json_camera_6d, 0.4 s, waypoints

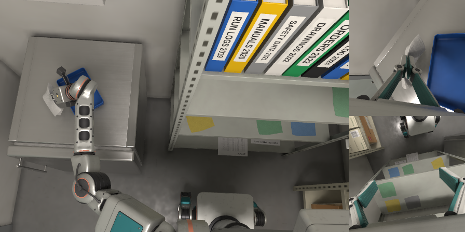R 539 80 762, -6 27 96, -100 -5 -5, 144. L -505 -79 1181, -72 6 69, 66 -25 71, 2. Camera 1258, 6 -27 -96
{"right": {"position": [0.539, 0.080, 0.762], "rotation": [-0.039, 0.961, -0.273, -0.997, -0.055, -0.051], "gripper": 0.144}, "left": {"position": [-0.505, -0.079, 1.181], "rotation": [-0.210, -0.967, -0.142, 0.659, -0.248, 0.710], "gripper": 0.002}}

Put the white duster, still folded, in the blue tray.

{"right": {"position": [0.539, 0.080, 0.762], "rotation": [-0.039, 0.961, -0.273, -0.997, -0.055, -0.051], "gripper": 0.144}, "left": {"position": [-0.403, -0.121, 1.278], "rotation": [-0.212, -0.967, -0.142, 0.660, -0.249, 0.709], "gripper": 0.000}}
